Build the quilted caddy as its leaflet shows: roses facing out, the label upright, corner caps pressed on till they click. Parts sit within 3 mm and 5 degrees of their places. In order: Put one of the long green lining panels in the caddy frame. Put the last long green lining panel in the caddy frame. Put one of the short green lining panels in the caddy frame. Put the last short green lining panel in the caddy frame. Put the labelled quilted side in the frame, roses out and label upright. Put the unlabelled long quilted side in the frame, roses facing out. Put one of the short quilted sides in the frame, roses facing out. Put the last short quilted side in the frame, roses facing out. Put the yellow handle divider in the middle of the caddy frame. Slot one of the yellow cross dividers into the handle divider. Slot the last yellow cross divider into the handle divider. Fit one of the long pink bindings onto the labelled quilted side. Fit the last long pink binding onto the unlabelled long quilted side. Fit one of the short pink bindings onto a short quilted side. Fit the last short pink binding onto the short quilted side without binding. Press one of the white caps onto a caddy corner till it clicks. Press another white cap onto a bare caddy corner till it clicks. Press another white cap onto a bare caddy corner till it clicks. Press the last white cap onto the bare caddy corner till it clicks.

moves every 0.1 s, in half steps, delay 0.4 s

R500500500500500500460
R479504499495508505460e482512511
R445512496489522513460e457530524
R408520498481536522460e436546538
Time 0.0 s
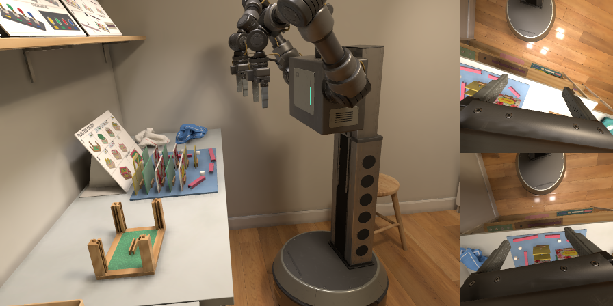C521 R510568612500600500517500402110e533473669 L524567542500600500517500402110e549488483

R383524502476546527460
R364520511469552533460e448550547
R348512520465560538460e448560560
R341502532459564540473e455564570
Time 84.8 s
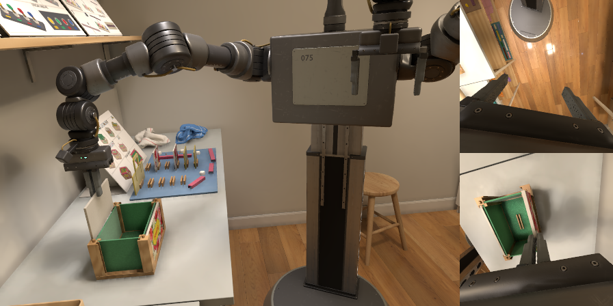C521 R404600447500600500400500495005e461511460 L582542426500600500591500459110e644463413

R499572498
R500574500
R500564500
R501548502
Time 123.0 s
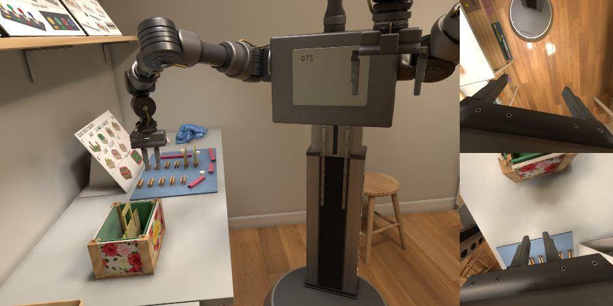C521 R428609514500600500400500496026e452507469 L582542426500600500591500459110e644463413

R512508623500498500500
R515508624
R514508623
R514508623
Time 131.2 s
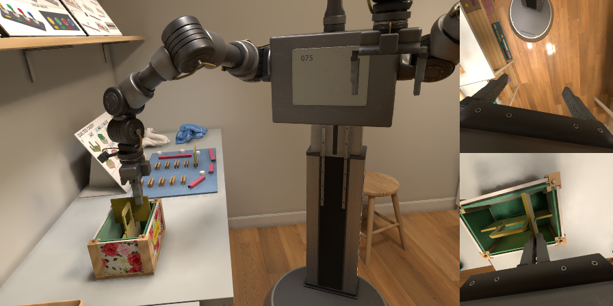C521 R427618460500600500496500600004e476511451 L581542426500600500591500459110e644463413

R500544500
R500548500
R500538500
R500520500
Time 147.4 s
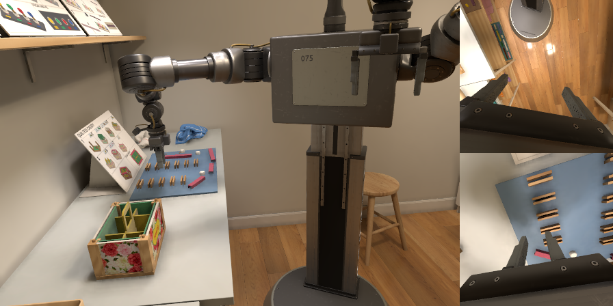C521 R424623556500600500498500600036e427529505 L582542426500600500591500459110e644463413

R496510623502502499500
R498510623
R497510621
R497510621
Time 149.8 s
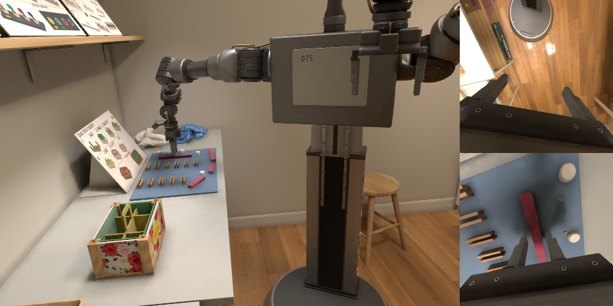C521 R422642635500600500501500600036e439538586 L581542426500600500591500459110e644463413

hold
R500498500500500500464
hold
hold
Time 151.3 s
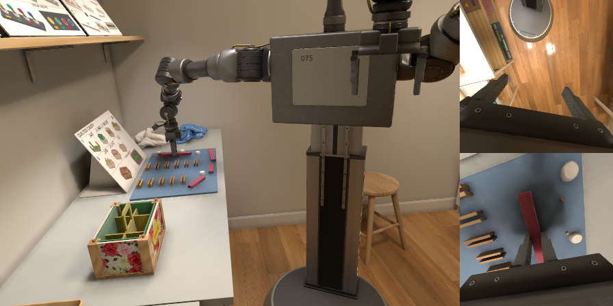C521 R422640632499600500500500600020e435535579 L582542426500600500591500459110e644463413

R513476379499466498500
R511476377499466498500
R513476377500466500500
R511476377498464499500
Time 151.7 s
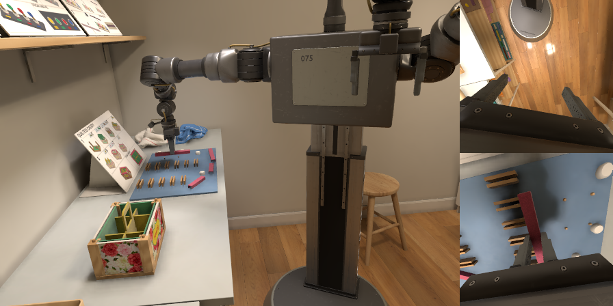C521 R424633611500600501487499599020e425532555 L581542426500600500591500459110e644463413

R511474379498464499500e507494378
R511474377498464499500e514488374
R511476377500466500500
R511476379500466500500
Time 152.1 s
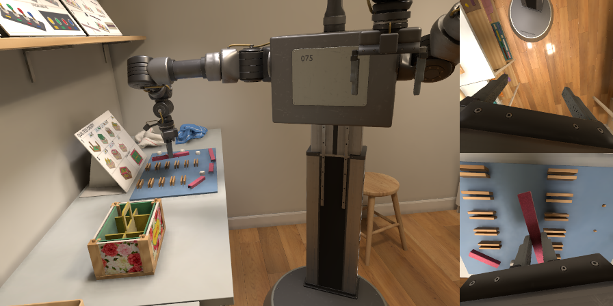C521 R426628587499600501464499593020e423530530 L581542426500600500591500459110e644463413

R511476379500466500500
R511474379499464498500
R511476379499464498500
R511476379499466498500
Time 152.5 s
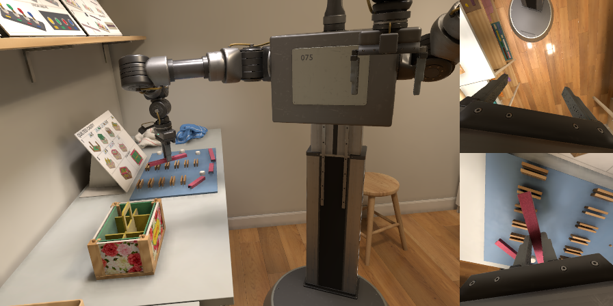C521 R428623563500600500443499582020e427527505 L581542426500600500591500459110e644463413

R511476379498466501500
R511474379500466500500
R511476379500464500500
R511474377500464500500
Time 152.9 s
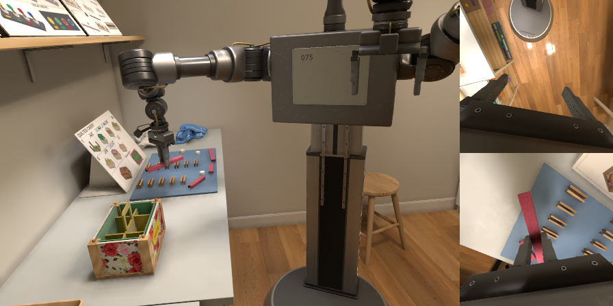C521 R430618540500600501425500566020e438522482 L581542426500600500591500459110e644463413

R511476379498466499500
R511474379498466499500
R511476379500464500500
R511476379500464500500e594472450
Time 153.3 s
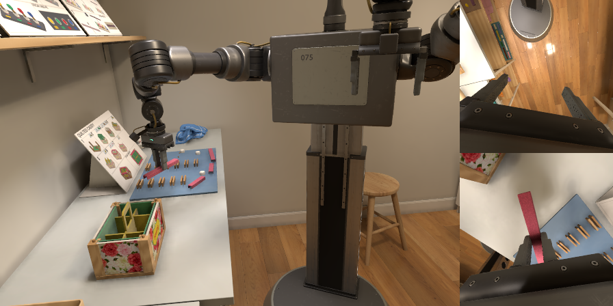C521 R432613516500600501411499546020e455517463 L582542426500600500591500459110e644463413

R511476377500466500500
R511474377498466501500
R511474379498470501500
R511476379498476501500
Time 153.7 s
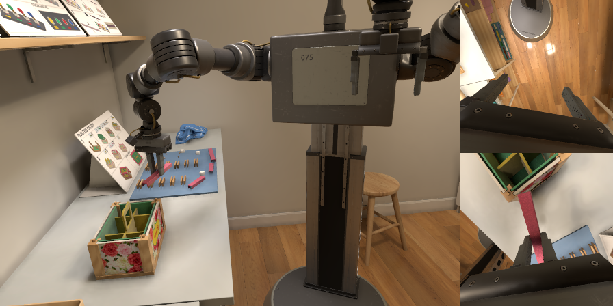C521 R433609495500600500404500527020e469514454 L581542426500600500591500459110e644463413

R509482386500482500500
R509494400500488500500
R507506426
R503518456
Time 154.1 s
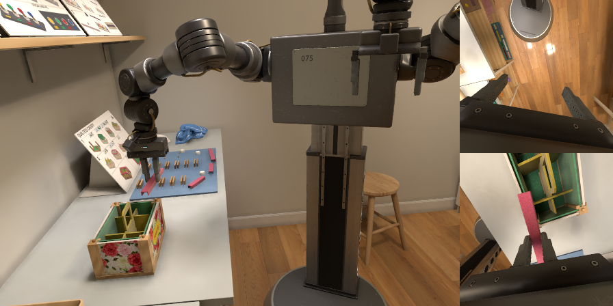C521 R436604471500600500400500505020e485510447 L582542426500600500591500459110e644463413

R499520482
R501514496
hold
hold
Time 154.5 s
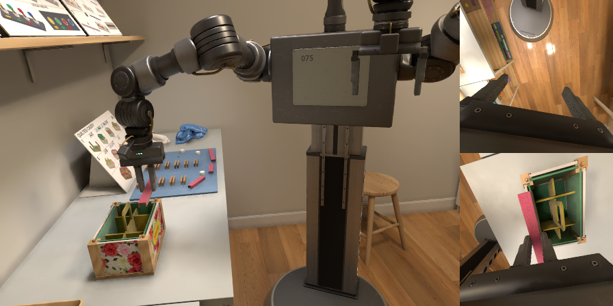C521 R438603450500600501400500496020e493510444 L582542426500600500591500459110e644463413

hold
R498520501
R498542499
R498560501e487536497
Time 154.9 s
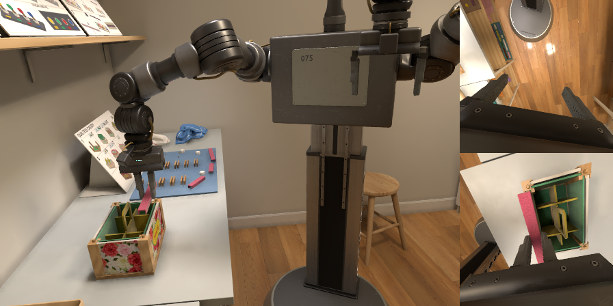C521 R438605449500600500400500496020e493512444 L581542426500600500591500459110e644463413

R498558501
R500546500
R500532500
R500520500
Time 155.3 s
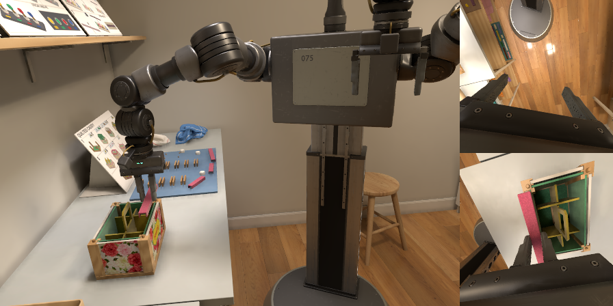C521 R437610449500600500400500496020e492516443 L582542426500600500591500459110e644463413

R500516500
R500514500
R500516500
hold
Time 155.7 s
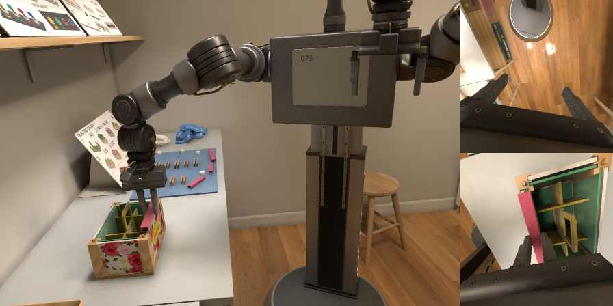C521 R437619449500600500400500496020e491521443 L582542426500600500591500459110e644463413

hold
hold
hold
hold
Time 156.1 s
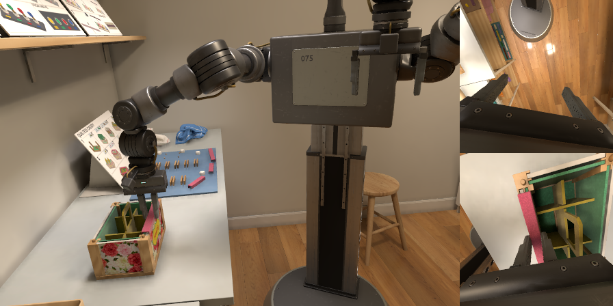C521 R437622449500600500400500496020e490523443 L582542426500600500591500459110e644463413

R500500500500500500516
hold
hold
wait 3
R501490502
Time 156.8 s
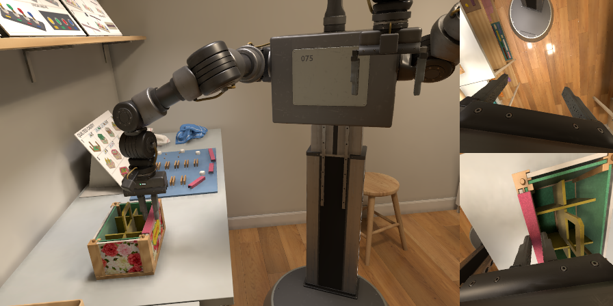C521 R437622449500600500400500496021e490523443 L582542426500600500591500459110e644463413

R501472504
R501460518
R504462545
R504476578
R505492604500498500500
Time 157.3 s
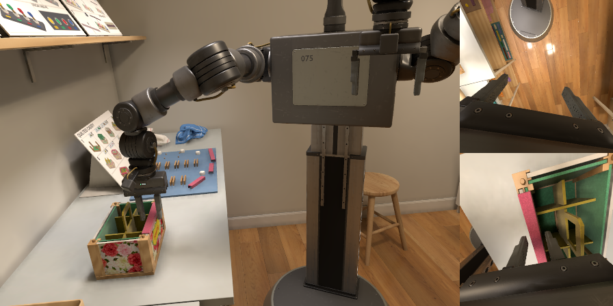C521 R437622449500600500400500496036e490523443 L582542426500600500591500459110e644463413

R507506620e460504513
R506510623e447508518
R507512627502498499500e438512523
R506512625
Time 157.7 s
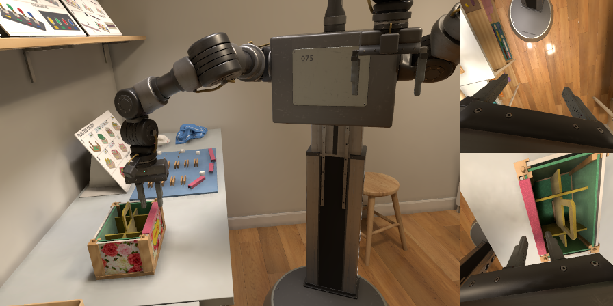C521 R438615459499600500400499496036e489518444 L582542426500600500591500459110e644463413

R508510624502498499500
R508510624499498498500
R508512624
R506512625500498500500e394504576
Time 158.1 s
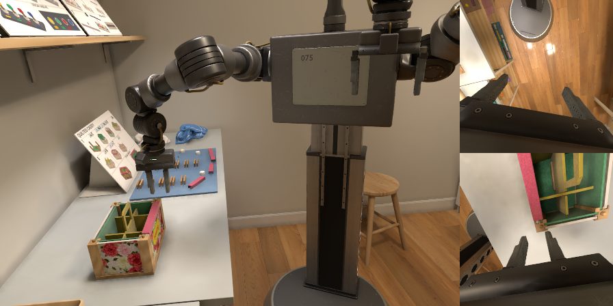C521 R439617483500600500400500494036e478521448 L581542426500600500591500459110e644463413

R508510624502496499500e392490593
R512510623e395494603
R515510624e401508609
R517512626502498499500e409522617
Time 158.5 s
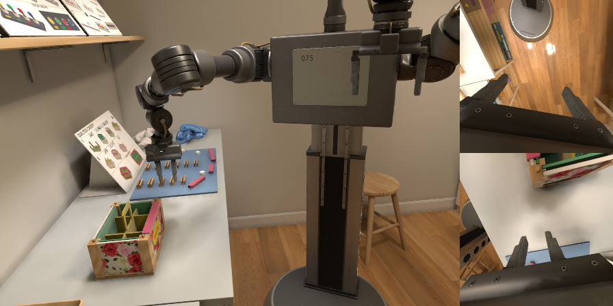C521 R441619507500600499400500493036e459524459 L582542426500600500591500459110e644463413

R518510623
R520510621500498500500
R522508622500498500500e436504648
R527510623e447492657
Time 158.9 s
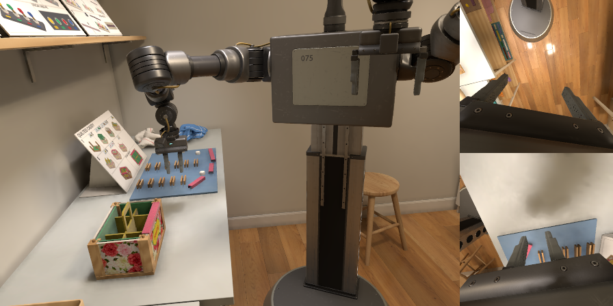C521 R443621528500600500400500491036e444523475 L582542426500600500591500459110e644463413

R528510619500498500500
R530510620500498500500
R532510620500496500500
R534510619
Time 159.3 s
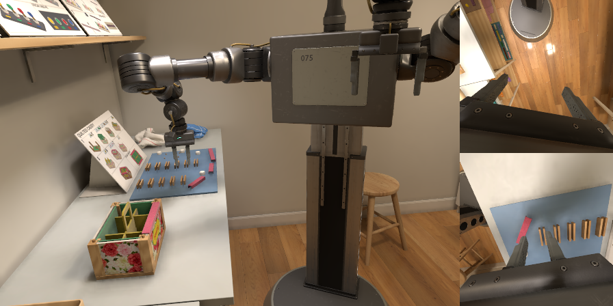C521 R447623555500600500401500490036e426526509 L581542426500600500591500459110e644463413

R534510619
R533510617502498499500
R534510619
R533510617500498500500
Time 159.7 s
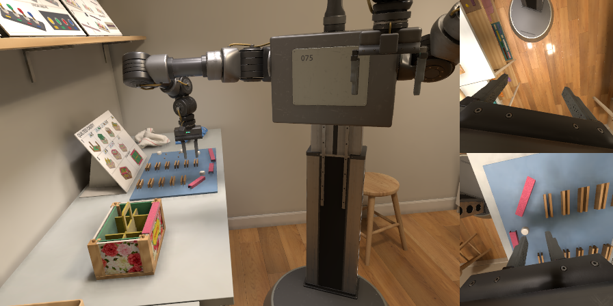C521 R453625578500600500401500488036e423529538 L581542426500600500591500459110e644463413

R534510619501498502500
R534510619
R531516610
R528522596
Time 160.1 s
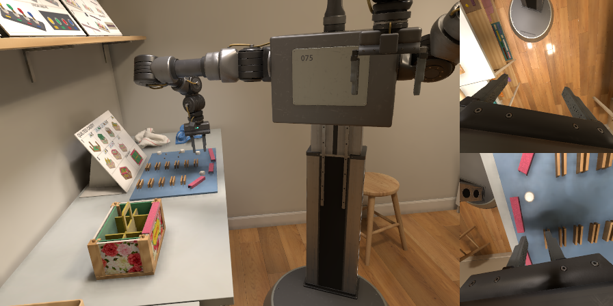C521 R459627601501600500401501486036e427532561 L582542426500600500591500459110e644463413

R520530567
R510530539
R504524515
R501512504
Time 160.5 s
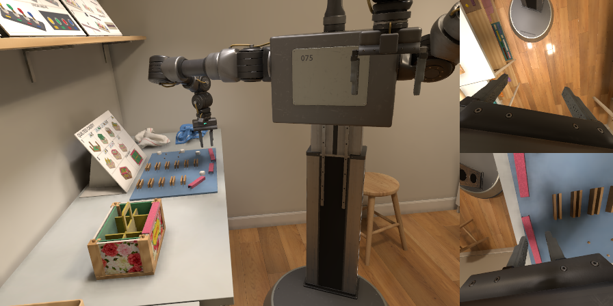C521 R466630624500600500401500486036e436534582 L582542426500600500591500459110e644463413

hold
R500500500
hold
R500502500
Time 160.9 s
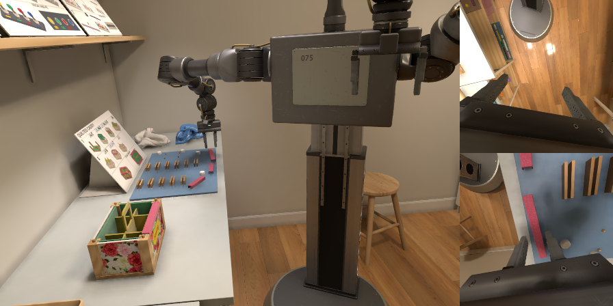C521 R468635631500600500401500486036e440535587 L582542426500600500591500459110e644463413

R500512500
R498526501
R499538502
R499542502
R498534501
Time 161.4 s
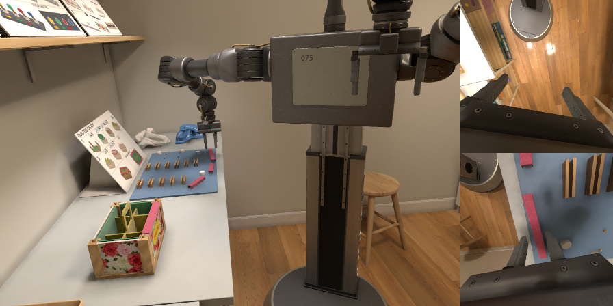C521 R468636631500600500401500486036e440535587 L582542426500600500591500459110e644463413

R500524500
R499512498
hold
R500500500
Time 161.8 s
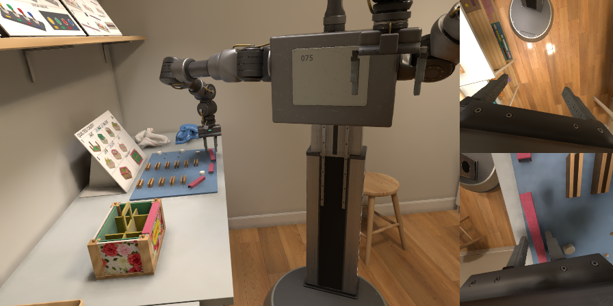C521 R468643632500600500401500486036e442538590 L582542426500600500591500459110e644463413

hold
hold
R500500500500500500464
hold
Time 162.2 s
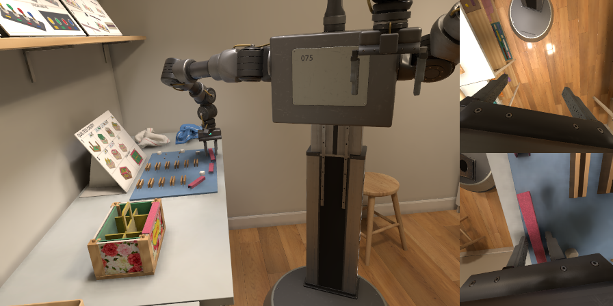C521 R468645632500600500401500486036e442538590 L582542426500600500591500459110e644463413

hold
hold
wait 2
R499488498
R498472494
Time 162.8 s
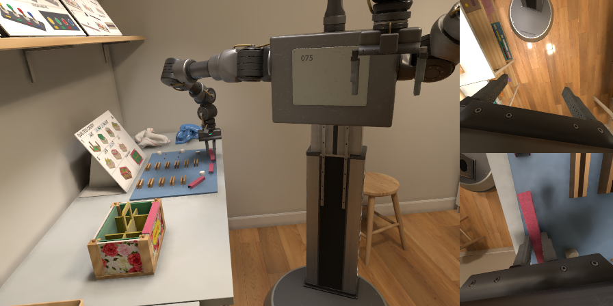C521 R468645632500600500401500486020e442538590 L582542426500600500591500459110e644463413

R494456477
R482452447
R472456418
R464468398
R462474390
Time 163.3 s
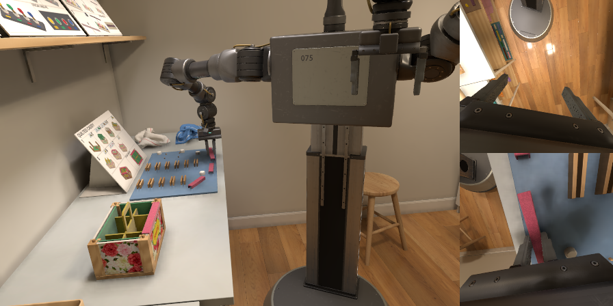C521 R467642631500600500401500486020e440537588 L581542426500600500591500459110e644463413

R461476384499502498500
R464476388e460484382
R463478386498502501500e468488378
R463478386498502501500e478484380
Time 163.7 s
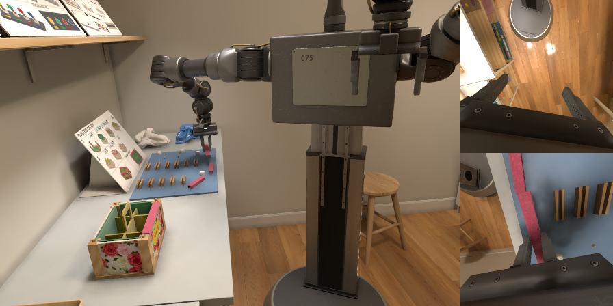C521 R462634615500600500401500486020e430533570 L581542426500600500591500459110e644463413

R463478386
R462478388500502500500
R462476388500502500500
R462476388500502500500
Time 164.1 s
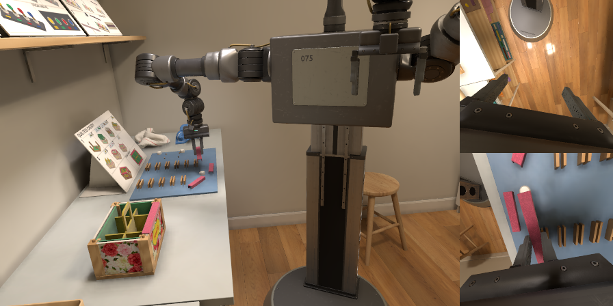C521 R454630593500600500401500487020e424529546 L582542426500600500591500459110e644463413

R461476386
R461476386498502501500
R463476386
R461476386500504500500
